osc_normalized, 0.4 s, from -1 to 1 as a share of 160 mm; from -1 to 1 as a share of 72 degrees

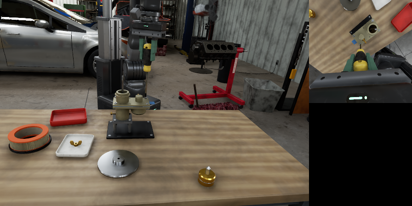R 358 -252 293, 0 0 -100, -97 -25 0, 32. Base. Camera 863 -846 439, -56 73 -39, 77 63 7

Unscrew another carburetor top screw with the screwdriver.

[-0.012, 0.009, -0.002, -0.002, 0.001, -0.671, 0.60, 0.000, 0.000, 0.000]
